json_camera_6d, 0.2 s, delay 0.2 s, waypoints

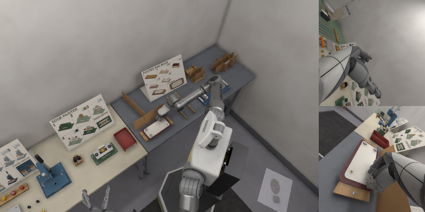R 25 108 1950, -4 53 85, -88 38 -28, 25, tips 15 30 134, 26 71 136, 6 71 135, -11 45 67. L -326 438 1188, -18 -91 37, 98 -15 12, 104, tips 9 10 133, 25 -112 135, 7 -113 135, -11 -113 131. Base. Camera 1735, 4 -54 -84
{"right": {"position": [0.025, 0.108, 1.950], "rotation": [0.473, 0.756, -0.452, -0.880, 0.382, -0.282], "gripper": 0.025, "thumb": [0.015, 0.030, 0.134], "index": [0.026, 0.071, 0.136], "middle": [0.006, 0.071, 0.135], "ring": [-0.011, 0.045, 0.067]}, "left": {"position": [-0.326, 0.438, 1.188], "rotation": [0.055, -0.389, -0.919, 0.982, -0.145, 0.120], "gripper": 0.104, "thumb": [0.009, 0.010, 0.133], "index": [0.025, -0.112, 0.135], "middle": [0.007, -0.113, 0.135], "ring": [-0.011, -0.113, 0.131]}, "base": [0.000, 0.000, 0.000]}

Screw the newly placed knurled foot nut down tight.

{"right": {"position": [0.026, 0.106, 1.951], "rotation": [0.905, 0.378, -0.195, -0.422, 0.747, -0.513], "gripper": 0.025, "thumb": [0.015, 0.029, 0.134], "index": [0.025, 0.072, 0.136], "middle": [0.006, 0.070, 0.135], "ring": [-0.011, 0.044, 0.069]}, "left": {"position": [-0.325, 0.439, 1.187], "rotation": [0.056, -0.389, -0.919, 0.982, -0.144, 0.121], "gripper": 0.104, "thumb": [0.009, 0.010, 0.133], "index": [0.025, -0.112, 0.135], "middle": [0.007, -0.113, 0.135], "ring": [-0.011, -0.113, 0.131]}, "base": [0.000, 0.000, 0.000]}
